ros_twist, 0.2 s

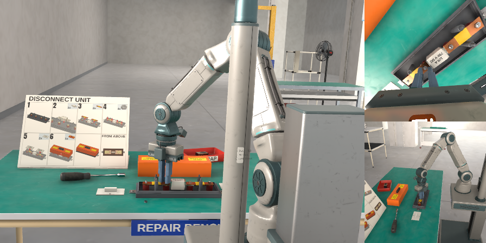R 432 256 899, 0 0 -100, -62 -79 0, 13. Base. Camera -860 358 1339, 98 -12 -18, -11 -99 4

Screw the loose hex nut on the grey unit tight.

twist: {linear: {x: -0.003, y: -0.006, z: 0.002}, angular: {x: 0.00, y: 0.01, z: 0.40}}
gripper: {position: 0.000}
cmd_vel: {linear: {x: 0.000, y: 0.000}, angular: {z: 0.00}}
